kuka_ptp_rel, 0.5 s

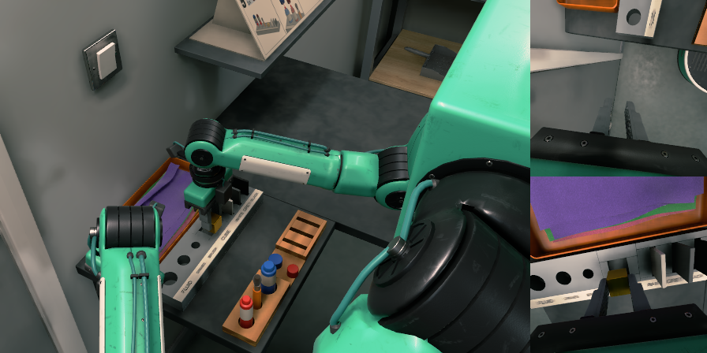R joints 19 3 -23 85 10 -101 23, 557 -122 67, -1 -1 -100, 0 -100 1, 29. L joints 28 34 -47 111 33 -93 -40, 534 178 175, 26 -1 -96, -96 1 -26, 20. Torso joints 845. Base. Camera 102 526 947, 33 -64 -69, -88 -47 2

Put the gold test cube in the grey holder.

R: PTP_REL {A1 0.72, A2 -0.09, A3 0.08, A4 -1.43, A5 0.11, A6 0.91, A7 -0.46}
R: GRIP(0.5)
